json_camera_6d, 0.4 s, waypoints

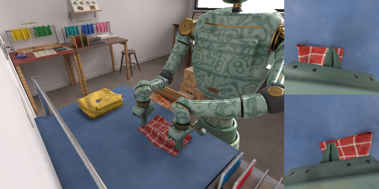R 11 156 915, 3 86 50, 77 -35 54, 2. L 167 235 761, 4 87 50, -76 35 -55, 2. Base. Camera 1376, -4 -87 -50
{"right": {"position": [0.011, 0.156, 0.915], "rotation": [-0.643, -0.367, 0.672, 0.765, -0.346, 0.542], "gripper": 0.002}, "left": {"position": [0.167, 0.235, 0.761], "rotation": [0.645, 0.360, -0.674, -0.763, 0.346, -0.546], "gripper": 0.002}, "base": [0.000, 0.000, 0.000]}

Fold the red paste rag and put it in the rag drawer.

{"right": {"position": [0.010, 0.161, 0.918], "rotation": [-0.642, -0.369, 0.672, 0.766, -0.346, 0.542], "gripper": 0.000}, "left": {"position": [0.168, 0.242, 0.766], "rotation": [0.645, 0.360, -0.674, -0.763, 0.347, -0.545], "gripper": 0.000}, "base": [0.000, 0.000, 0.000]}
